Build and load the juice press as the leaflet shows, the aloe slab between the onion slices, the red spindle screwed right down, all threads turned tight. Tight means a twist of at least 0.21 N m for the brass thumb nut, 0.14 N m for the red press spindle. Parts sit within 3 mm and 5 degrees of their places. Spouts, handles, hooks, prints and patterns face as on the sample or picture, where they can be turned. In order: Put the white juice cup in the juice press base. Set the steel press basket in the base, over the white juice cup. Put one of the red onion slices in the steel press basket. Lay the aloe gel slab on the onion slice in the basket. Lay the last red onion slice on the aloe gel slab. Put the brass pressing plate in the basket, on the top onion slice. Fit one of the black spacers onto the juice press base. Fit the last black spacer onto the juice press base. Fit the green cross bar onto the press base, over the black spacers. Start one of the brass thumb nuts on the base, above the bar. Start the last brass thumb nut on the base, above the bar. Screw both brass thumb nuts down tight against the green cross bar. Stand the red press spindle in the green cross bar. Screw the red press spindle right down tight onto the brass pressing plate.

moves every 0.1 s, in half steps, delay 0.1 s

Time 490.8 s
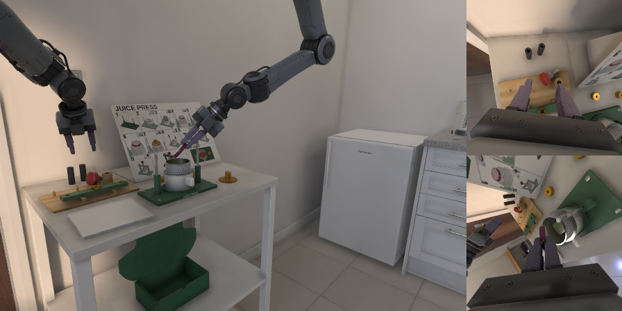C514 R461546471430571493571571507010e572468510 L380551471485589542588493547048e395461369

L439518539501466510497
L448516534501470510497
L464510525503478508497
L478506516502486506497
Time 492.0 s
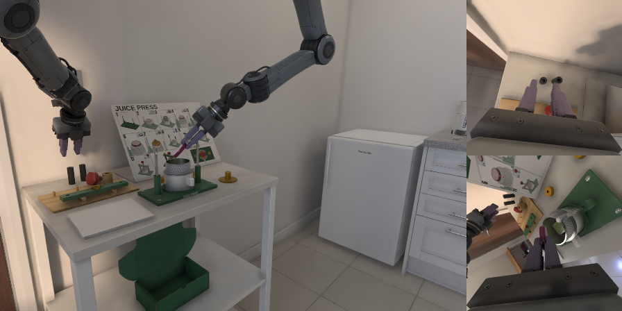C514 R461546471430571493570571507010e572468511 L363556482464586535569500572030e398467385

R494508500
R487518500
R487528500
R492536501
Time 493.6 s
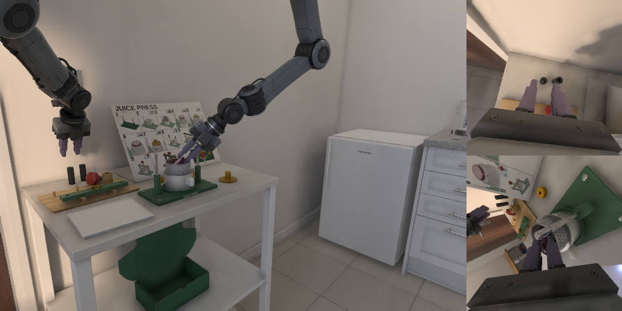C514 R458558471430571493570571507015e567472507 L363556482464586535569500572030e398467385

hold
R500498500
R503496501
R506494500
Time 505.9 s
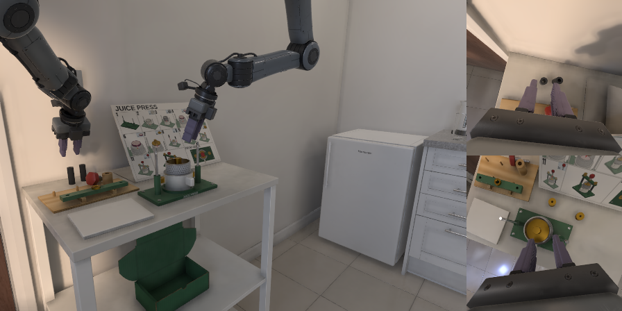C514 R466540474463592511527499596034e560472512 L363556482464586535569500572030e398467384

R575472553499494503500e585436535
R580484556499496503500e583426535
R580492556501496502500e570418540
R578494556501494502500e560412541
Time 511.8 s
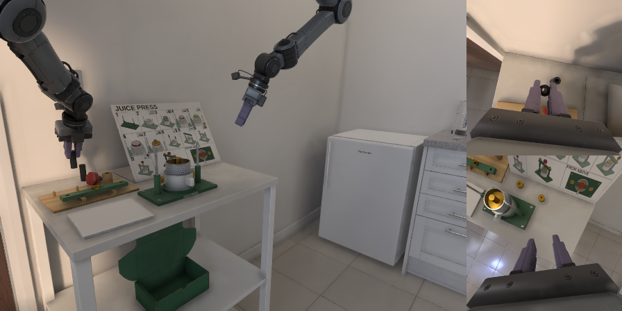C514 R505532502459591508518500598034e592429533 L366557484466587535572500570018e399468388

L586462467500514500500
R500500500 L588462467500514500500
L586462467499514498500
L586464467499514498500e505490452
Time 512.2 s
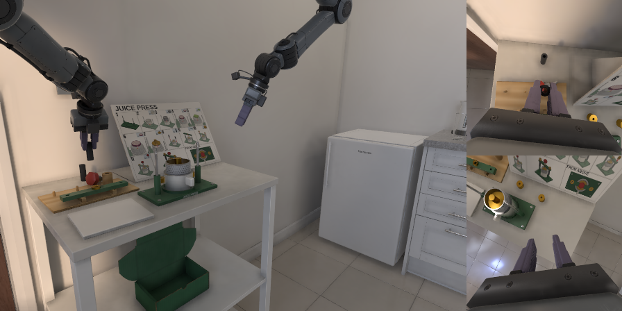C514 R505532502459591508518500598034e592429533 L385549476470587539579500562018e398466374

L586464467499514498500e506490456
L588464467500514500500e504488461
L586462467500514500500
L585464465500514500500
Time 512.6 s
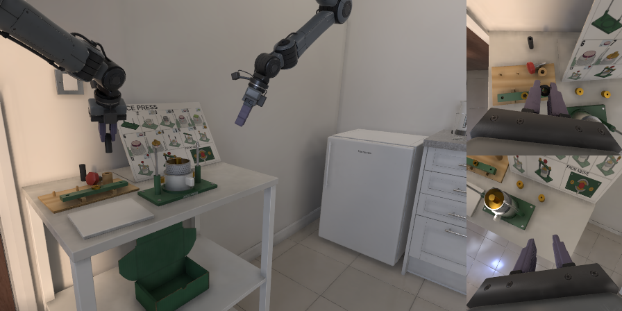C514 R505532502459591508518500598034e592429533 L404540469474587541585500553018e399463364

L586462467500514500500
L586464467500514500500
L588468467500514500500
L588476467502514499500
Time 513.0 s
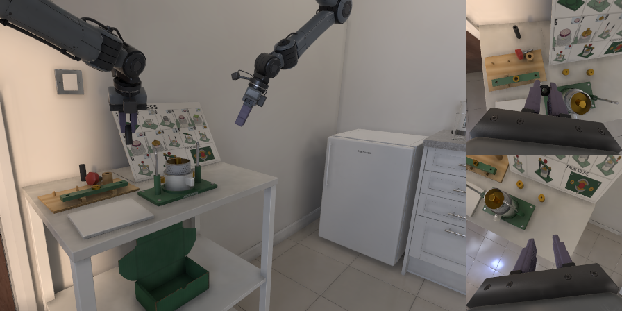C514 R505532502459591508518500598034e592429533 L423532462479587544590500543018e398460358

L584492468502512499500
L575508471501510502500
L554512480501508502500
L532510487
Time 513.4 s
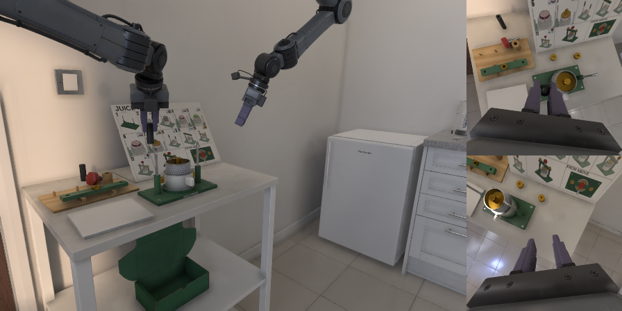C514 R505532502459591508518500598034e592429533 L440531455483587546594499535018e398461361

L513504494500502500500
L506502498
hold
L500500500
hold
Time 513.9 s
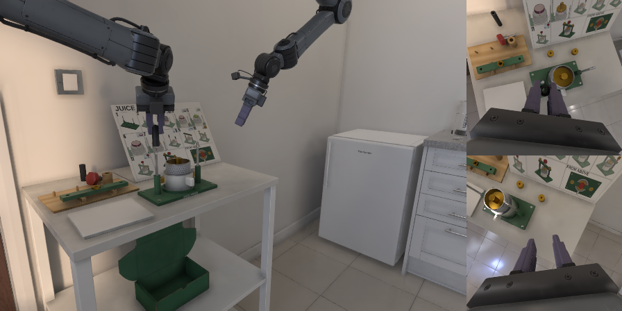C514 R505532502459591508518500598034e592429533 L443532453484587547594500534018e399462363

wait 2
L496502508
L492502515
L492502520502500499500
L494504519
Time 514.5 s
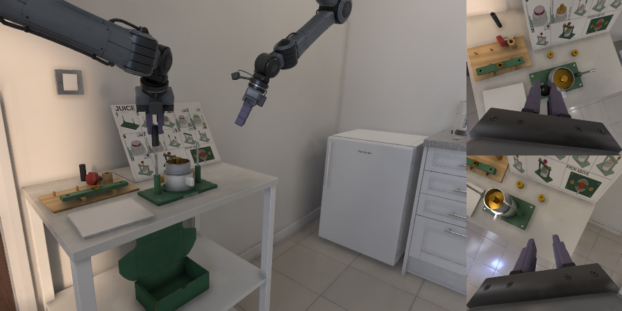C514 R505532502459591508518500598034e592429533 L442532456484587547594500534018e399463363

L497510511
L499516504
L500520500
L499524498
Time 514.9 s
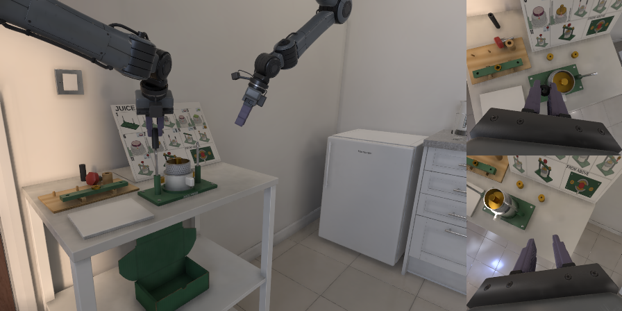C514 R505532502459591508518500598034e592429533 L441535458484587547594499534018e399463364

L500534500
L500546500
L500550500
L499550498
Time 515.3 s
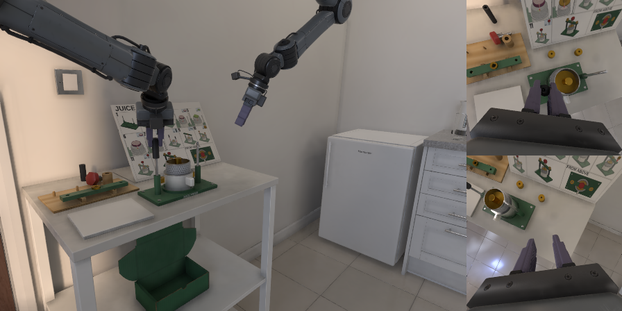C514 R505532502459591508518500598034e592429533 L441544458484587547594499534018e401465364

L500548500
L500542500
L500532500
L500520500
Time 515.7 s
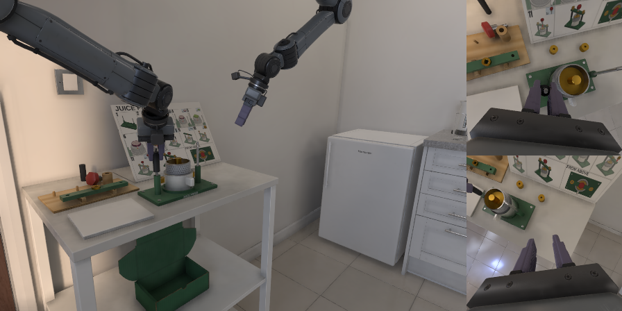C514 R505532502459591508518500598034e592429533 L441554458484587547594499534018e404467366

L500510500
hold
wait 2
L500500500500500500516
hold
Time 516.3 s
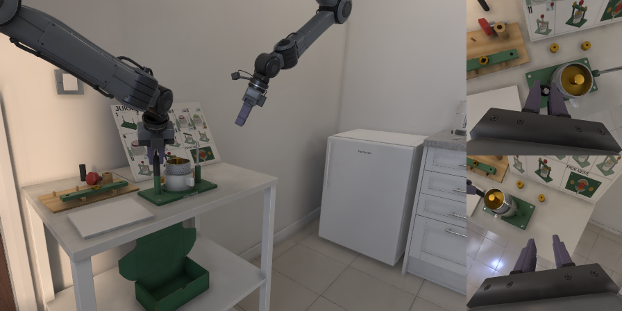C514 R505532502459591508518500598034e592429533 L441556458484587547594499534018e404468366

hold
hold
hold
hold
hold
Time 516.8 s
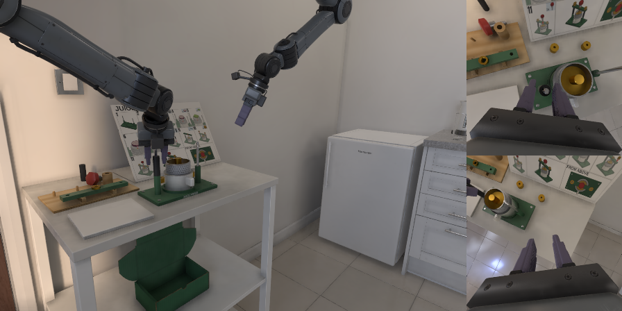C514 R505532502459591508518500598034e592429533 L441556458484587547594499534034e405468366

hold
L502488493
L504474486
L507460477
L507452477
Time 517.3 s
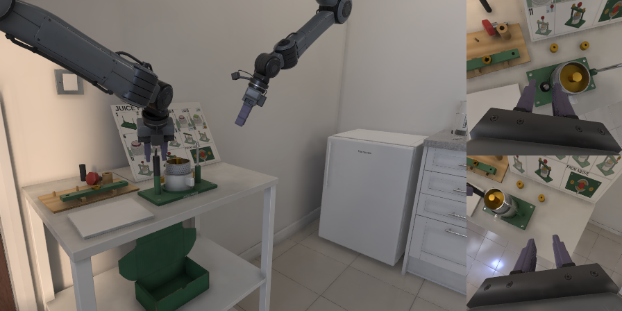C514 R505532502459591508518500598034e592429533 L442552456484587547594499534034e404467365

L494448483
L476448497501498502504
L447454520501494502500
L425466540500492500500
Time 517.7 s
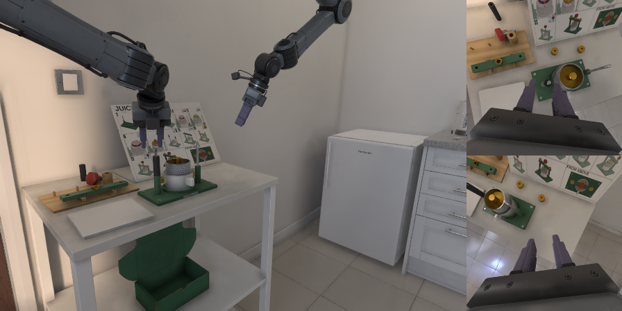C514 R505532501459591508518500598034e592429533 L439540453483587547594500535034e400463361

L413488548500490500500e484484495
L408508547500490500500
L410522547497492499500
L406524548500492500500
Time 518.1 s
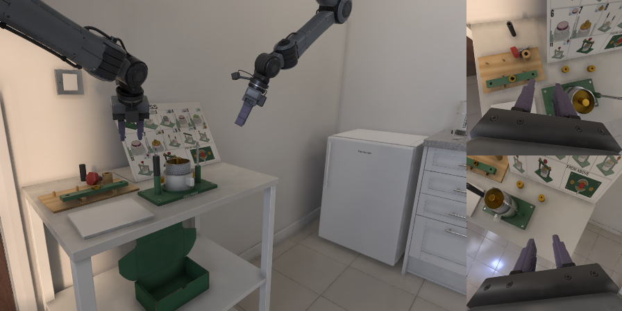C514 R505532501459591508518500598034e592429533 L420539463479587546591500541038e396459361

L410524547500492500500
L412526546500492500500
L409526549500492500500
L408526547500492500500
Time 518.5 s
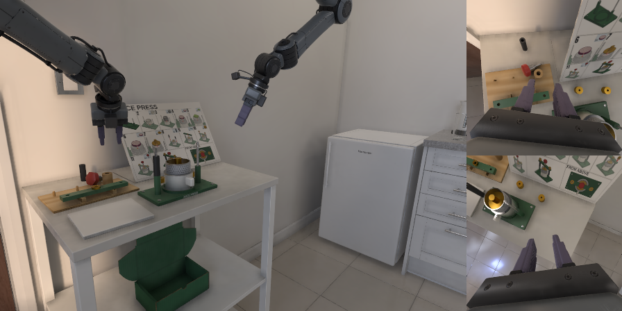C514 R505532502459591508518500598034e592429533 L400545474477587544588500547038e395461368

L410524547500492500500
L410524547501490502500
L414522546501492502500
L423520540500492500500
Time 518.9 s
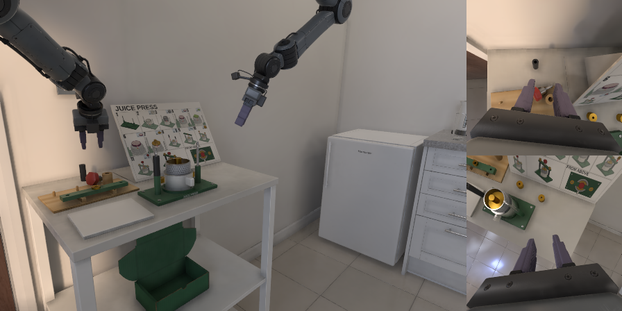C514 R505532502459591508518500598034e592429533 L380551485473586543585500553038e394463379

L444514529
L468510517500496500500
L483506506e506506511
hold
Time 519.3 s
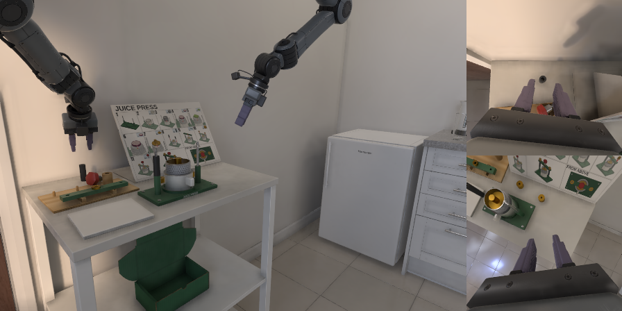C514 R505532501459591508518500598034e592429533 L369553490472587542583500556038e393463389

hold
hold
hold
R500504500 L500504500
R500518500e500518500 L500518500e500518500
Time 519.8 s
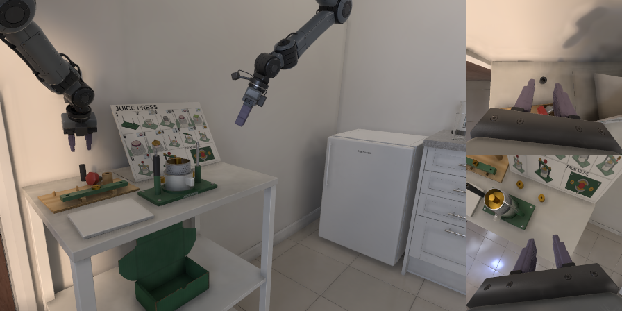C514 R505532502459591508518500598034e592429533 L369554490472586542583500556038e394464389

R500534500e502534499 L501534502e498536501
R501542497e502542499 L502544499e498544501
R500540500e501540502 L500538500e499540498
R498530501e501530502 L498528501e499532498
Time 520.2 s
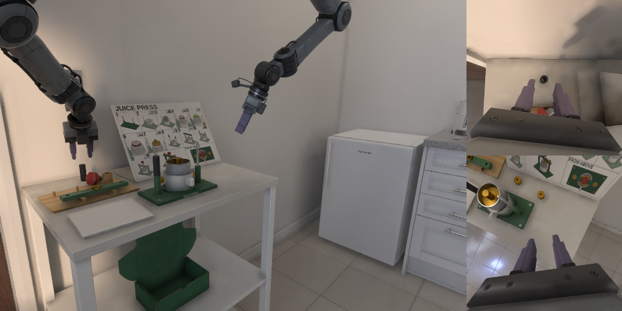C514 R505540501459591508518500598034e592436532 L369561490472586542583500556038e394470389

R500514500 L500514500e499516498
hold
L500500500
hold
hold
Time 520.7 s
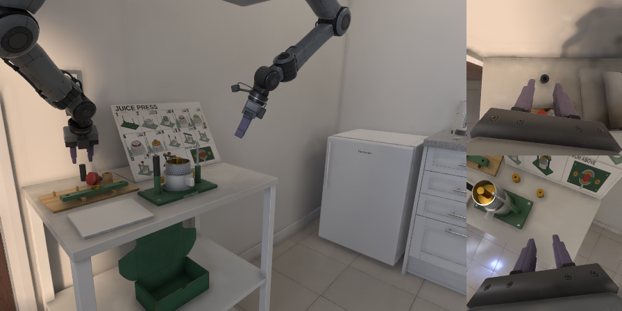C514 R505543502459591508518500598034e592440533 L369564490472586542583500556038e394474389

L497508503
L494518508
L492528513
L491534516501502502500
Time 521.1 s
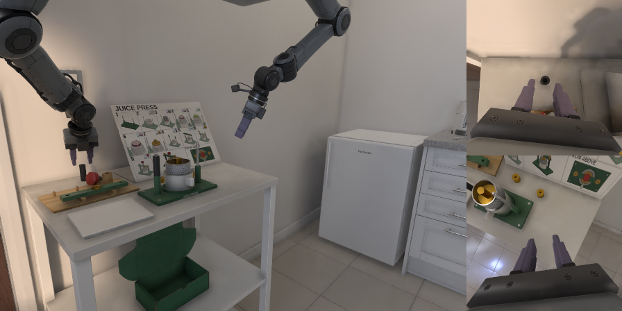C514 R505543502459591508518500598034e592440533 L368567491472586542583500556038e394475391

L491532516
L492528513500500500500
L493520511
L496514506
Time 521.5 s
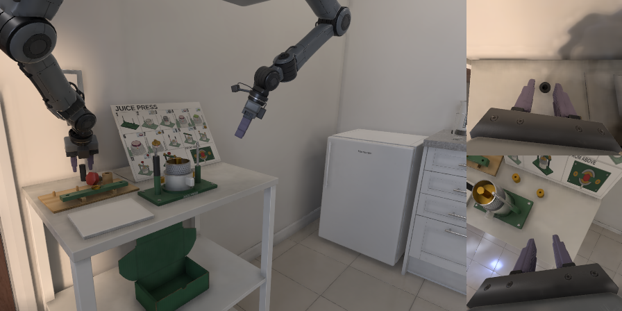C514 R505543502459591508518500598034e592440533 L366573495472586542583500555038e397476398

L497508503
hold
L500500500
L499500498500500500462
hold
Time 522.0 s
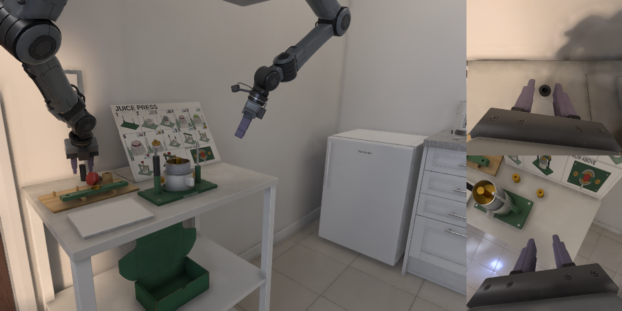C514 R505543502459591508518500598034e592440533 L365575495472586542583500556038e397476400

L500500500
hold
hold
hold
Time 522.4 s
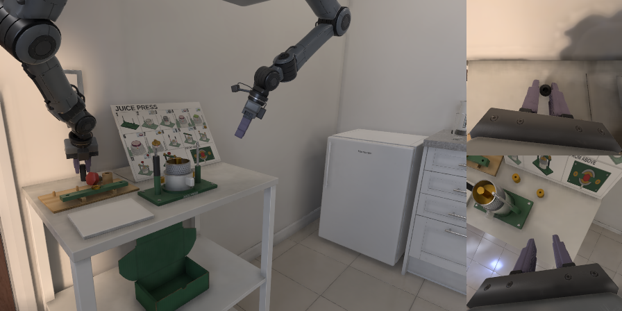C514 R505543502459591508518500598034e592440533 L365575495472586542583500556020e397476400

hold
hold
R500494500 L500494500
R500482500e500480500 L500482500e502484499
R500466500e500464500 L500466500e503466501
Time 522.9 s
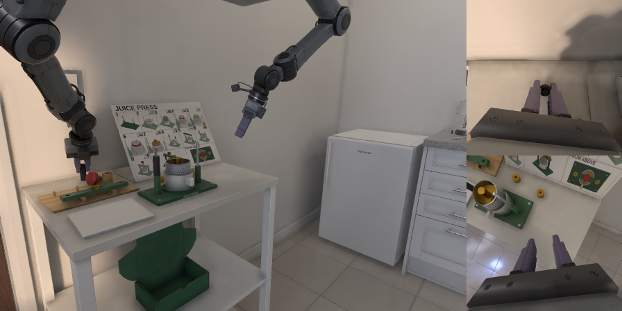C514 R505542501459591508518500598034e592440533 L365574495472586542583500556019e397476400

R500458500e500456500 L501458502e501456502
R500460500e500460500 L500462500e501458502
R500470500e499468498 L499470498e503468501
Le503484501
